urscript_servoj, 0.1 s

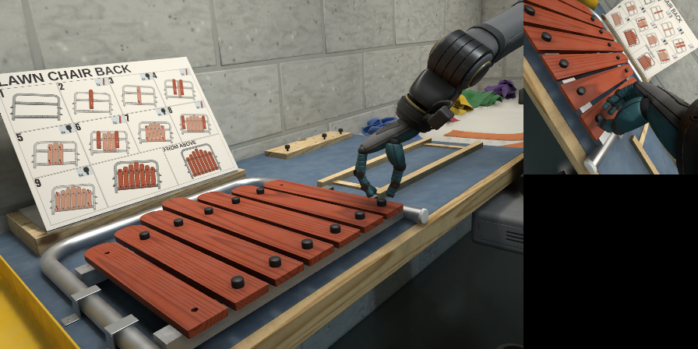R joints -97 30 -15 74 -29 64 78, 187 511 68, 0 0 -100, 96 28 0, 17, tips 13 25 104, 20 54 105, 5 54 105. Torso joints 428. Base. Camera -163 1063 289, 72 -64 -27, -68 -73 -10
servoj([-1.6873, 0.5320, -0.2643, 1.2979, -0.5128, 1.1221, 1.3690])
rq_move(202)
set_thumb([0.013, 0.025, 0.104])
set_index([0.020, 0.054, 0.105])
set_middle([0.005, 0.054, 0.105])
set_torso([0.428])
set_base([0.000, 0.000, 0.0000])

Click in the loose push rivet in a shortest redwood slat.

servoj([-1.6868, 0.5312, -0.2653, 1.3048, -0.5143, 1.1160, 1.3715])
rq_move(229)
set_thumb([0.013, 0.029, 0.104])
set_index([0.020, 0.050, 0.105])
set_middle([0.005, 0.050, 0.105])
set_base([0.000, 0.000, 0.0001])
